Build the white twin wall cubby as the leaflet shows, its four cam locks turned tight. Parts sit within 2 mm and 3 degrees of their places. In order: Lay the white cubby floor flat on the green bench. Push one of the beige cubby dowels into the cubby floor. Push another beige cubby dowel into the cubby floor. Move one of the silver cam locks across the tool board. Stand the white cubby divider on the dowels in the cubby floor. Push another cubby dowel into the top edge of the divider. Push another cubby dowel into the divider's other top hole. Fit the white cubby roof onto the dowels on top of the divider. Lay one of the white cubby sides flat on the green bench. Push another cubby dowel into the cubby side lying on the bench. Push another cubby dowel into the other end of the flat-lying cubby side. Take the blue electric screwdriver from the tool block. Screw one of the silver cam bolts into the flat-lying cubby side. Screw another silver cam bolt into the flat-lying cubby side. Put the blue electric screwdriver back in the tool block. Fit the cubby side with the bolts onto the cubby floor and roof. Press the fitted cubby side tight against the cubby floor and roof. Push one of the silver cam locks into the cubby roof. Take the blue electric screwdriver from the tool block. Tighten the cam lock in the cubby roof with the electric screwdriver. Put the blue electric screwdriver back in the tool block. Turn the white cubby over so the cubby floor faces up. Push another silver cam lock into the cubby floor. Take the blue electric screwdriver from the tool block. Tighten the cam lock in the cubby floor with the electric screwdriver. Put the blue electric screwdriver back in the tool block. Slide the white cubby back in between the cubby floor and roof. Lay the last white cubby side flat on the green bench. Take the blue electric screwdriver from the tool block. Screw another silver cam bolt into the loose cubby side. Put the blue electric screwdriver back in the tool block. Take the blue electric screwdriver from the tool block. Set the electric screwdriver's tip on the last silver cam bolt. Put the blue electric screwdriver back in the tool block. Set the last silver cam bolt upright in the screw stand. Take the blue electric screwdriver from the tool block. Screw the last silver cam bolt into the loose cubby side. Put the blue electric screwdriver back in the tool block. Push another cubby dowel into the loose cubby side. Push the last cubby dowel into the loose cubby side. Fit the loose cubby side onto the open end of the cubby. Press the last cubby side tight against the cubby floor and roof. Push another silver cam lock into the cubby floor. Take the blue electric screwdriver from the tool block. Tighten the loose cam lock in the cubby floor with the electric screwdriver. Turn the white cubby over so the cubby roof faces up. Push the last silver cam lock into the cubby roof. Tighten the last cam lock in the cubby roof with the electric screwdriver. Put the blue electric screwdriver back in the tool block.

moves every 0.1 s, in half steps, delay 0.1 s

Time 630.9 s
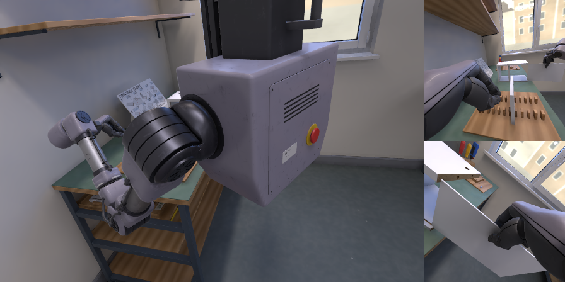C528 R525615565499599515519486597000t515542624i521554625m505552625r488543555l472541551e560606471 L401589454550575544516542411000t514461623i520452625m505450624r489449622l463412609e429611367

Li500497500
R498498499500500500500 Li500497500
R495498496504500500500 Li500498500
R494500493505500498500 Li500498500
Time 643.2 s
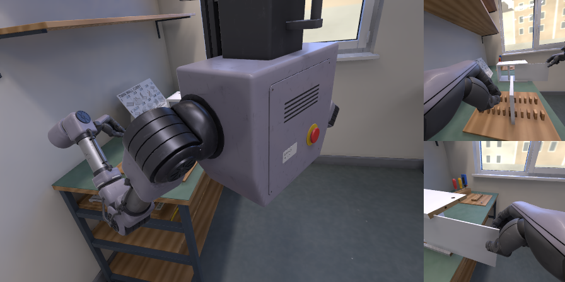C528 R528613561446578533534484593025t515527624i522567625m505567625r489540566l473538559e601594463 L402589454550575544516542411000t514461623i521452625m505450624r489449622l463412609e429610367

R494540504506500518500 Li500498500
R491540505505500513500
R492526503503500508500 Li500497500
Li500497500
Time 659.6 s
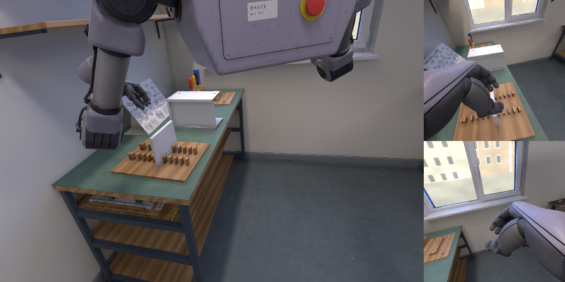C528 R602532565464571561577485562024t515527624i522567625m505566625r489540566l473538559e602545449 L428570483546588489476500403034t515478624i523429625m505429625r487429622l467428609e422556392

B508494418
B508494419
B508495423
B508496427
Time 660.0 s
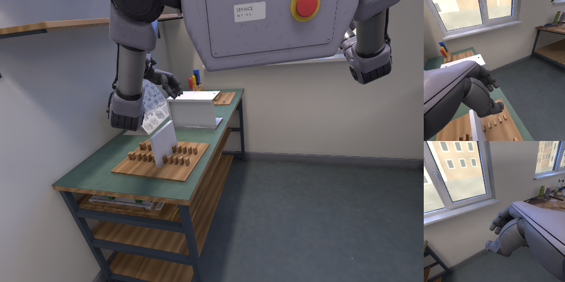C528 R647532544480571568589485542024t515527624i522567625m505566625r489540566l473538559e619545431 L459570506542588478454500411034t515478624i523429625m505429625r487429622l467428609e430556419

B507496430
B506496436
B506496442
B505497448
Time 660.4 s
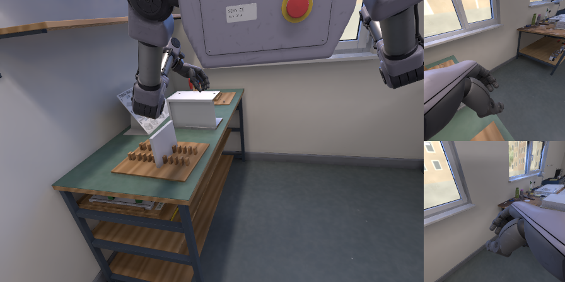C528 R679533518494571570596485524024t515527624i522567625m505566625r489540566l473538559e630545414 L487570518537588470437500422034t515478624i523429625m505429625r487429622l467428609e442556439

B504497455
B504498464
B503498473
B502499482
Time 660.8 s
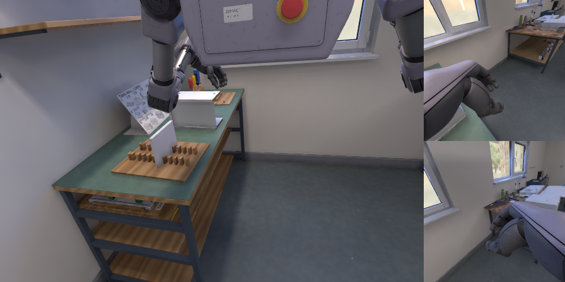C528 R695532501502571571598485513024t515527624i522567625m505566625r489540566l473538559e634545403 L504570523534588466429500430034t515478624i523429625m505429625r487429622l467428609e451556449

B501500491
hold
hold
hold
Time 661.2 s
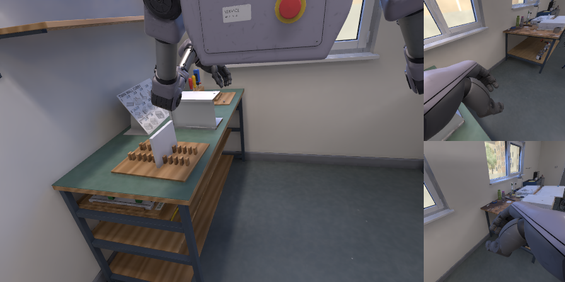C528 R697532499503571571598485511024t515527624i522567625m505566625r489540566l473538559e634545401 L506570524533588466428500431034t515478624i523429625m505429625r487429622l467428609e452556451

hold
hold
L466512493506514500500
L431524483512528503500
L414530477516534504500
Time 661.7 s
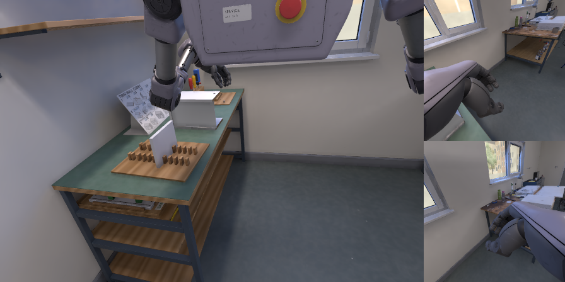C528 R697532499503571571598485511024t515527624i522567625m505566625r489540566l473538559e634545401 L502572522531589467423502436034t515478624i523429625m505429625r487429622l467428609e444554449

L416530478516534502500
L420530478514534502500
L418530479514534503500
L418530479514532503500
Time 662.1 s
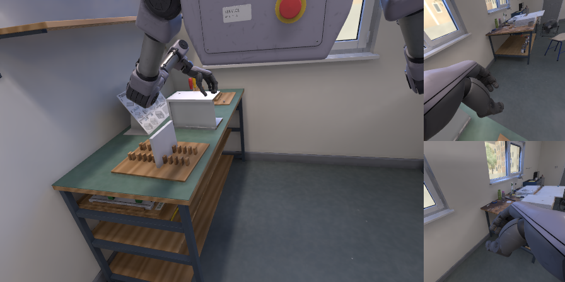C528 R697533499503571571598485511024t515527624i522567625m505566625r489540566l473538559e634545401 L483578518520593471409507458034t515478624i523429625m505429625r487429622l467428609e428546446

L419530477514534502500
L417530476516534502500
L416530478516534504500
L418530479514534503500
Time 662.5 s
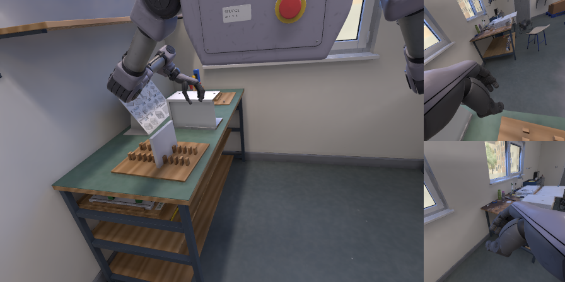C528 R697533499503571571598485511024t515527624i522567625m505566625r489540566l473538559e634545401 L465585513512597478402508482034t515478624i523429625m505429625r487429622l467428609e417539443

L419530477514534503500
L419528477516534504500
L417530476516534504500
L416530478516536504500
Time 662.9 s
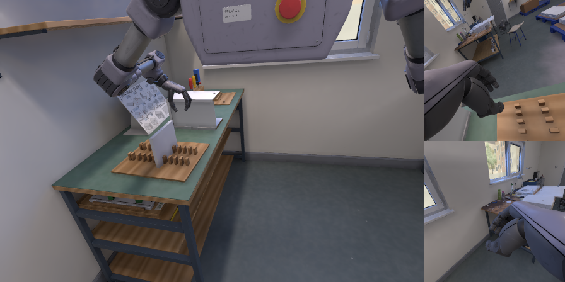C528 R697532499503571571598485511024t515527624i522567625m505566625r489540566l473538559e634545401 L447591508505599487401506508034t515478624i523429625m505429625r487429622l467428609e411533441

L419530477514534503500
L424528479514532503500
L434524481512526503500
L455516488508518501500
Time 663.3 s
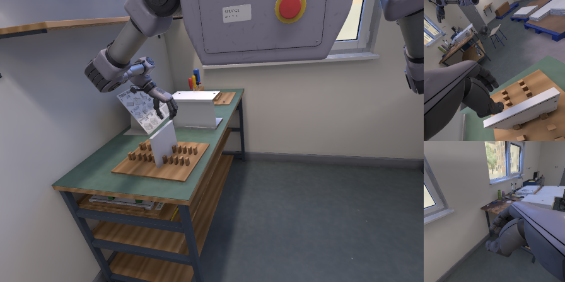C528 R697533499503571571598485511024t515527624i522567625m505566625r489540566l473538559e634545401 L430598504501600497405502532034t515478624i523429625m505429625r487429622l467428609e408529439

L474510494506512502500
L488504497
hold
hold
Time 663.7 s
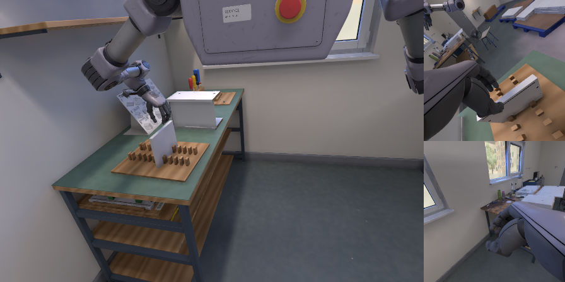C528 R697532499503571571598485511024t515527624i522567625m505566625r489540566l473538559e634545401 L425599502500600500408500539034t515478624i523429625m505429625r487429622l467428609e407528439

hold
hold
L502530501
L503558499
L503564497
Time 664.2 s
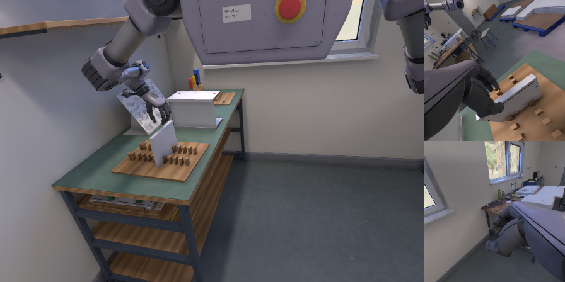C528 R697533499503571571598485511024t515527624i522567625m505566625r489540566l473538559e634545402 L425604503500600500408500539033t515478624i523429625m505429625r487429622l467428609e411534439

L500556500
L497552501
L500548500
L500530500
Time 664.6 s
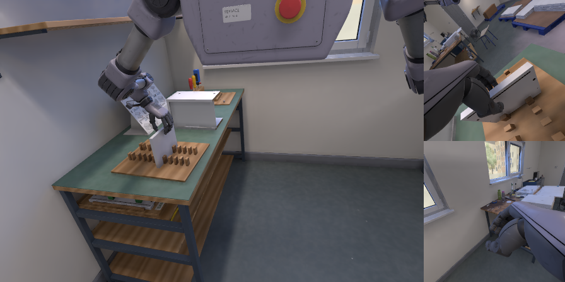C528 R697532499503571571598485511024t515527624i522567625m505566625r489540566l473538559e634545402 L425616502500600500408500539033t515478624i523429625m505429625r487429622l467428609e419541442

L500510500
hold
hold
hold
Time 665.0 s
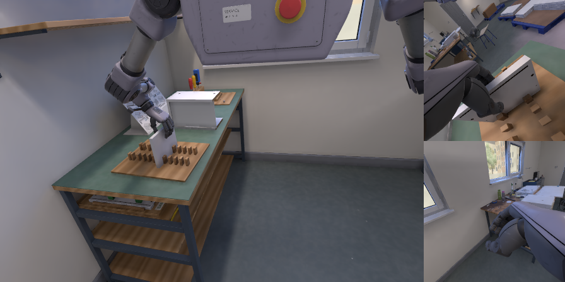C528 R697532499503571571598485511024t515527624i522567625m505566625r489540566l473538559e634545402 L425618502500600500408500539033t515478624i523429625m505429625r487429622l467428609e420541442

hold
Lt500497500i500504500m500503500r500504500l501504500
Lt500495500i499505500m500505500r500505500l501505500
Li499506500r500505500l501505500
Lt500496500i499506500m500505500r500505500l501505500
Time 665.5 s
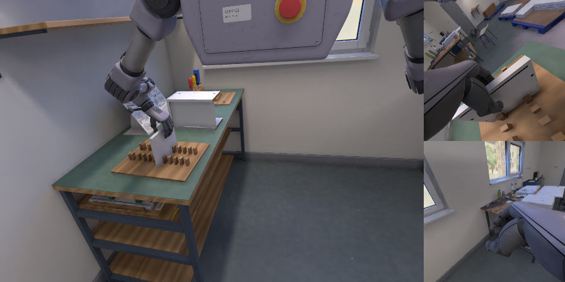C528 R697532499503571571598485511024t515527624i522567625m505566625r489540566l473538559e634545401 L425618502500600500408500539025t515474624i522434626m505433625r487433622l468432609e420541442

Lt500496500i499506500m500505500r500505500l501504500
Li499506500m500505500r500505500l501504500
Lt500496500i499506500m500505500r500505500l501504500
Lt500496500i499506499m500505500r500505500l501504500
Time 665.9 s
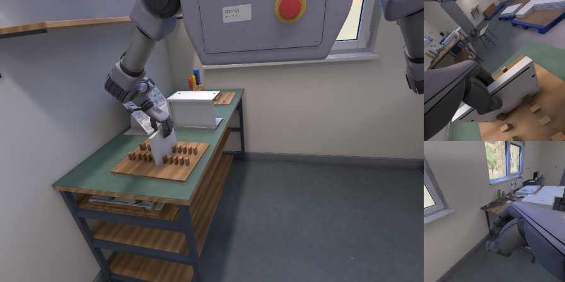C528 R697532499503571571598485511024t515527624i522567625m505566625r489540566l473538559e634545401 L425618502500600500408500539015t515470624i522440626m505439625r488439622l469437609e420541442

Lt500501500i500501499m500505500r500506500l501504500
Lm500505500r501506500l501504500
Lm500502500r501506500l501504500
Lt502483495i499509497m500502498r500503499l501505500
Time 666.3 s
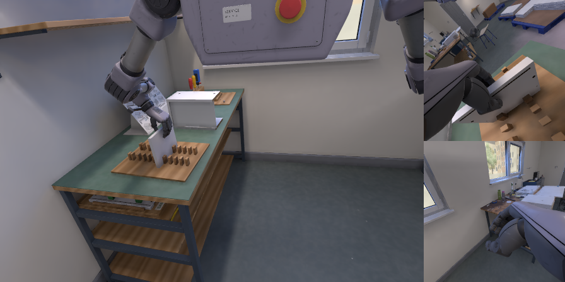C528 R697532499503571571598485511024t515527624i522567625m505566625r489540566l473538559e634545401 L426618502500600500408500539014t515472624i522441625m505443626r489445623l470442609e419541442

Lt504468488i499516495m500506497r500505498
Lt505459480i498521491m500509495r501507497
Lt505461481m500510495
Li498522490l500501500
Lr501508496l500502499
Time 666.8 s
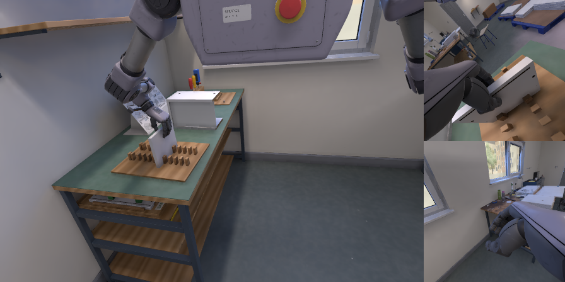C528 R697532499503571571598485511024t515527624i522567625m505566625r489540566l473538559e634545402 L425618502500600500408500539010t515468624i521443625m505443625r489445622l470446609e420541442

Lm500510495
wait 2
L500490500l499500500
L500476500
L499460502
L499452502
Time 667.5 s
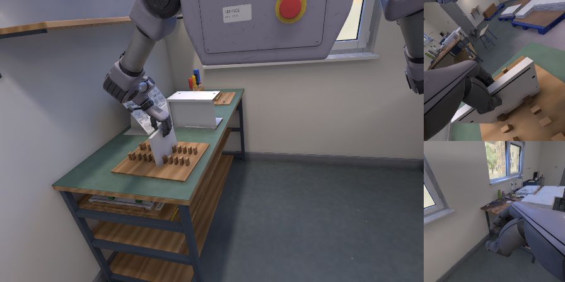C528 R697532499503571571598485511024t515527624i522567625m505566625r489540566l473538559e634545401 L426615502500600500408500539010t515468624i521443625m505443625r489445622l470446609e416539441

L499448502
L500448500
L499460502
L500480500
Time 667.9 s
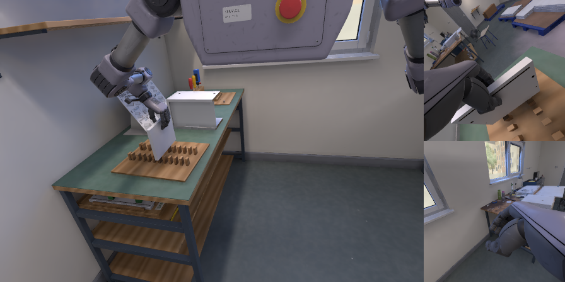C528 R697532499503571571598485511024t515527624i522567625m505566625r489540566l473538559e634545401 L426605502499600500408499539009t515468624i521442625m505443625r489445622l470446609e410532439

L500490500
hold
hold
hold
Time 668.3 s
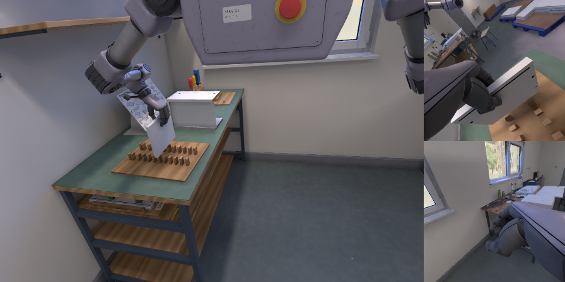C528 R697532499503571571598485511024t515527624i522567625m505566625r489540566l473538559e634545401 L426603502500600500408500539009t515468624i521442625m505443625r489445622l470446609e409531439

hold
L538484512502496496500
L578468521503492493500
L597460527504490491500
L595462526502490490500
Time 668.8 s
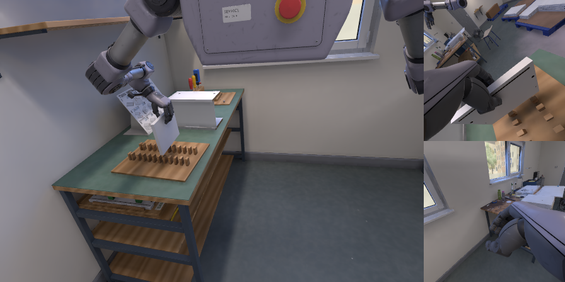C528 R697532499503571571598485511024t515527624i522567625m505566625r489540566l473538559e634545402 L436599505503600502406502535009t515468624i521442625m505443625r489445622l470446609e410533439

L593462526502490490500
L596460524505490489500
L593462526505490489500
L595462526505488489500
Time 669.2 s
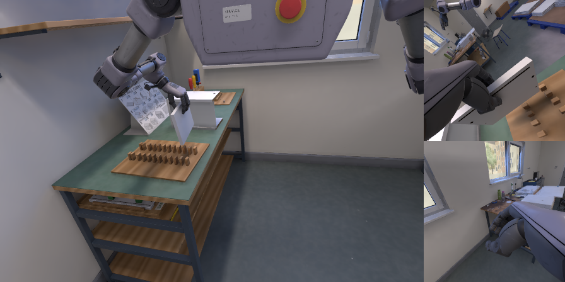C528 R697532499503571571598485511024t515527624i522567625m505566625r489540566l473538559e634545402 L457591511510599504404508528009t515468624i521442625m505443625r489445622l470446609e416538441

L595462526504488491500
L594462524504490491500
L598460525505490489500i498523489m500509496
L595462526505490489500
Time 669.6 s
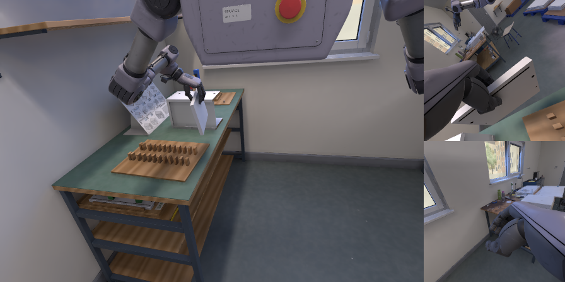C528 R697533499503571571598485511024t515527624i522567625m505566625r489540566l473538559e634545402 L477583517516598508403514521009t515468624i521442625m505443625r489445622l470446609e427546445

L595462526504490491500
L593462526504490491500
L593460526504490491500
L588464523504490491500
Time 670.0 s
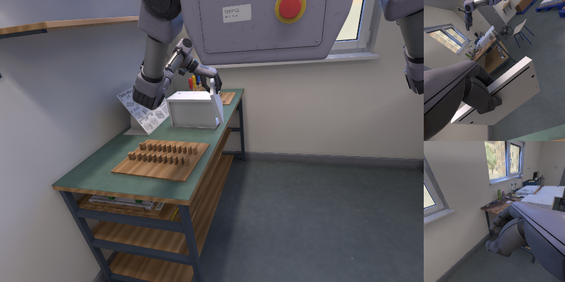C528 R697532499503571571598485511024t515527624i522567625m505566625r489540566l473538559e634545402 L498575523522597512403520514009t515468624i521442625m505443625r489445622l470446609e445554450

L557476515
hold
hold
L498500499501500498500
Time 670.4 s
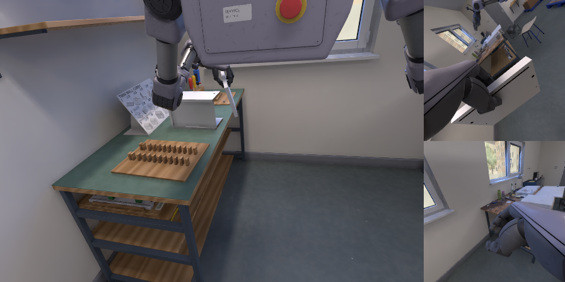C528 R697533499503571571598485511024t515527624i522567625m505566625r489540566l473538559e634545402 L508571525524596514403523511009t515468624i521442625m505443625r489445622l470446609e452556451

hold
L500498500
hold
Lt504463482 B504501500
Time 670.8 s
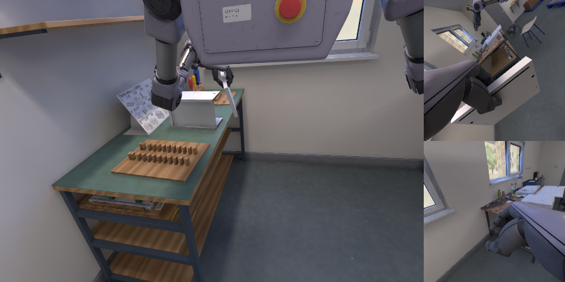C528 R697533499503571571598485511024t515527624i522567625m505566625r489540566l473538559e634545401 L508571525525596514403524511009t515468624i521442625m505443625r489445622l470446609e452556451

B511502501
B519503501
B527504501
B534505501
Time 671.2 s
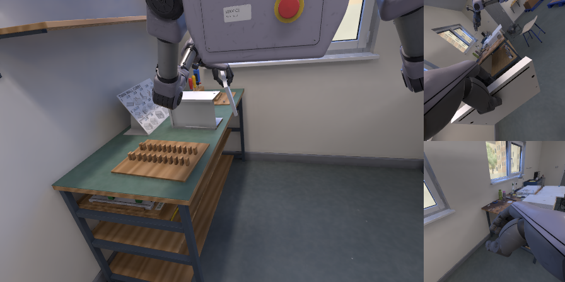C528 R698533506503571571598485511024t515527624i522567625m505566625r489540566l473538559e635545409 L509572532525596514403524510009t515468624i521442625m505443625r489445622l470446609e453556458

B540507502
B547508502
B553509502
B558509502
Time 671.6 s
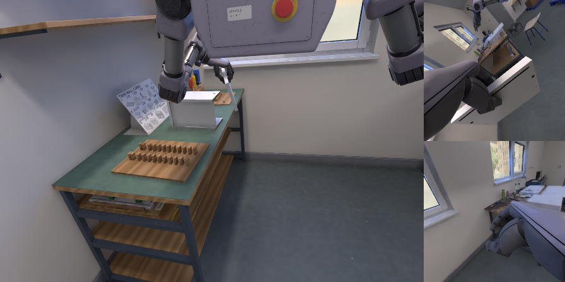C528 R700533527503571571598485512024t515527624i522567625m505566625r489540566l473538559e638545429 L511571552525596514403524510009t515468624i521442625m505443625r489445622l470446609e455556477

B563510503
Li498524488 B566511503
B569512503
B570512503
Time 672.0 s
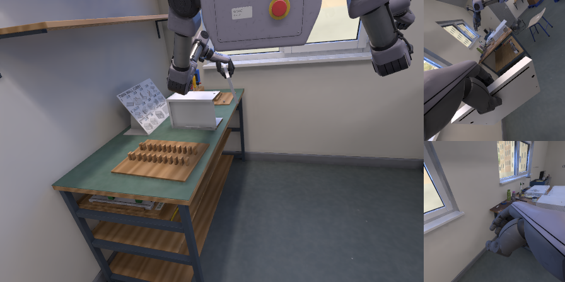C528 R703533557502571571598485513024t515527624i522567625m505566625r489540566l473538559e643545458 L514571580525596515403524509009t515468624i521443625m505443625r489445622l470446609e459556505

B570512503
B572512503
B571511503
B570511503
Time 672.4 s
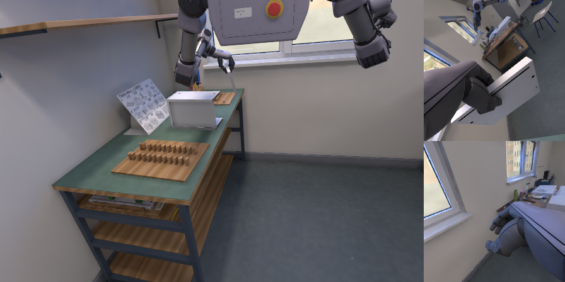C528 R707533589501571571598485514024t515527624i522567625m505566625r489540566l473538559e647545490 L517571611525596515403524508009t515468624i521443625m505443625r489445622l470446609e463556535

B565511503
B563511502
B560510502
B554509502
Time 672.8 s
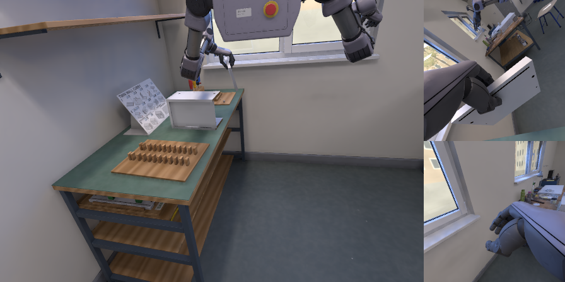C528 R709532618501571571598485514024t515527624i522567625m505566625r489540566l473538559e650545518 L520571638525596515403524508009t515468624i521443625m505443625r489445622l470446609e466556562

B548508502
B543507502
B536506502
B529505501
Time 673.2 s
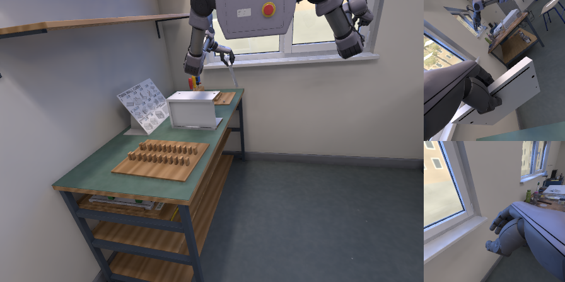C528 R711532638500571571598485515024t515527624i522567625m505566625r489540566l473538559e652545538 L521571657524596515403524507009t515468624i521443625m505443625r489445622l470446609e468556580

B521503501
B513502501
B506501500
hold
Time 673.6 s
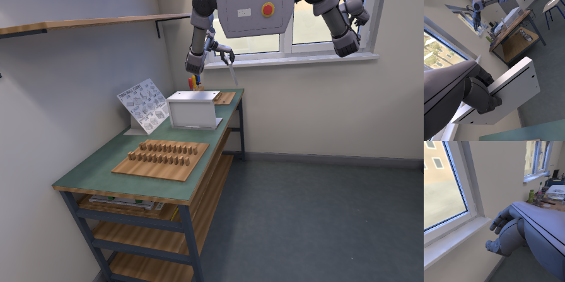C528 R712532645500571571598485515024t515527624i522567625m505566625r489540566l473538559e653545545 L522571663524596515403524507009t515468624i521443625m505443625r489445622l470446609e469556587

hold
hold
hold
hold
